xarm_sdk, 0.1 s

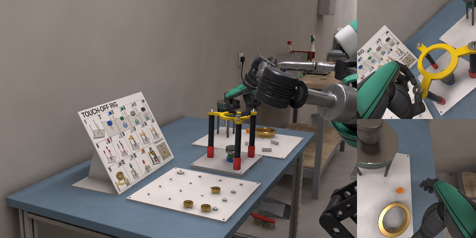R 562 -452 123, -27 18 -95, 78 -53 -33, 96, tips 15 -25 116, 21 119 116, 4 120 117, -12 120 114, -28 115 94. L 474 89 209, -2 -6 -100, -99 16 1, 10, tips 18 -29 107, 18 -63 108, 6 -45 63, -10 -42 56, -22 -42 51. Base. Camera -87 1592 587, 46 -86 -24, -88 -47 1
right.set_servo_cartesian([561.8, -452.4, 123.2, -161.0, 0.2, 55.7])
right.set_gripper_position(850)
right.move_thumb(15.2, -24.9, 115.6)
right.move_index(21.4, 118.9, 116.0)
right.move_middle(3.7, 119.5, 117.2)
right.move_ring(-12.4, 119.5, 113.7)
right.move_little(-28.0, 114.7, 94.5)
left.set_servo_cartesian([474.3, 88.5, 209.2, 179.6, -3.3, -99.5])
left.set_gripper_position(85)
left.move_thumb(17.8, -29.3, 106.8)
left.move_index(17.9, -63.1, 107.9)
left.move_middle(6.4, -44.6, 62.6)
left.move_ring(-9.9, -42.3, 56.2)
left.move_little(-21.7, -41.5, 50.9)
base.move(0.0, 0.0, 0.0)

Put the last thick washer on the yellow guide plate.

right.set_servo_cartesian([561.8, -452.6, 123.1, -161.0, 0.2, 55.7])
right.move_thumb(14.8, -25.4, 115.3)
right.move_index(21.3, 118.9, 116.0)
right.move_middle(3.8, 119.3, 117.6)
right.move_ring(-12.4, 119.6, 113.6)
right.move_little(-28.7, 115.9, 93.5)
left.set_servo_cartesian([474.6, 88.4, 202.8, 179.6, -3.6, -99.5])
left.set_gripper_position(0)
left.move_thumb(17.3, -32.2, 104.8)
left.move_index(18.8, -58.6, 106.4)
left.move_ring(-10.0, -42.5, 56.2)
left.move_little(-21.4, -41.5, 50.7)
